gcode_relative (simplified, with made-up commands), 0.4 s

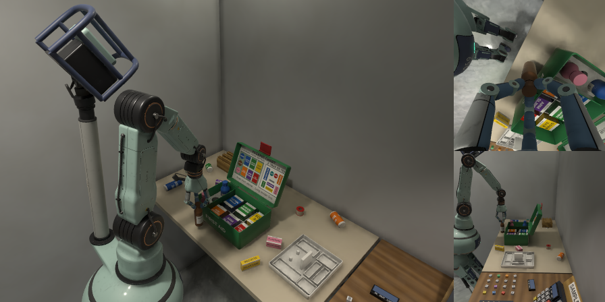R 265 94 142, 0 0 -100, 100 0 0, 19, tips 0 -17 146, 15 9 146, -16 9 146. Base. Camera -263 -696 962, 57 64 -51, 75 -67 -1

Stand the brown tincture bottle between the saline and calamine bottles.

G91 G1 X13.8 Y5.2 Z84.8 A0.0 B0.0 C0.0 S4.6
